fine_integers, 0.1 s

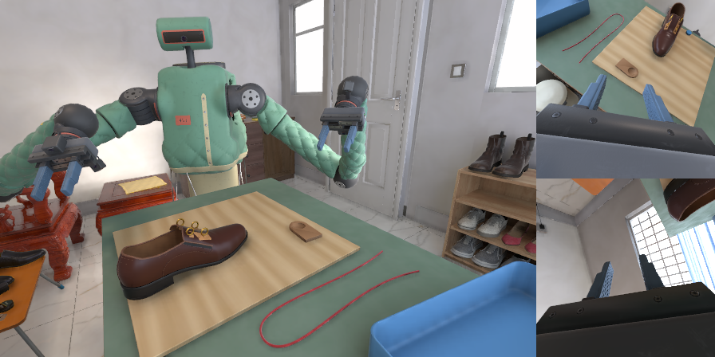R 790 -146 174, 82 13 -55, -9 99 10, 43. L 618 459 193, 64 -44 -63, -58 -82 -1, 61. Base. Camera 1296 260 344, -95 3 -32, 5 100 -5
79014,-14581,17433,-459,21593,1596,4342,61752,45873,19272,25035,-8032,12045,6085,0,0,0

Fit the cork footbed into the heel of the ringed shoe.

78978,-13832,16299,727,22811,924,4342,63755,44264,17496,25546,-9337,10168,6085,16,4,2
